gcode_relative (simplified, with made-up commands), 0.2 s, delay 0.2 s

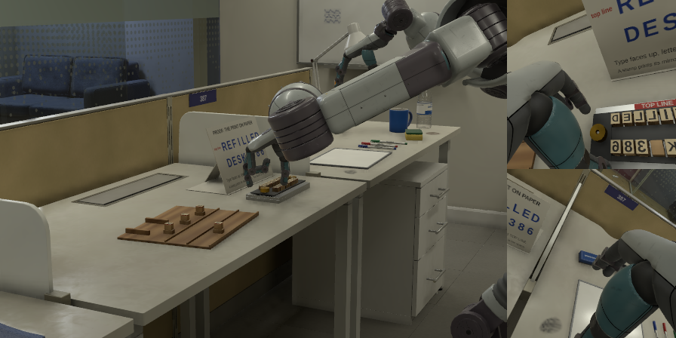R 648 -248 288, 0 0 -100, 100 0 0, 119, tips 21 -14 152, 30 130 154, 6 130 155. L 680 212 60, -2 -8 -100, -83 -55 6, 50, tips 21 -10 153, 21 -106 155, 9 -55 89. Base. Camera -602 2032 555, 58 -79 -20, -81 -59 0

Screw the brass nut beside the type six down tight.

T2 G91 G1 X-6.3 Y-3.7 Z1.9 A-1.3 B2.0 C9.9 S50.3
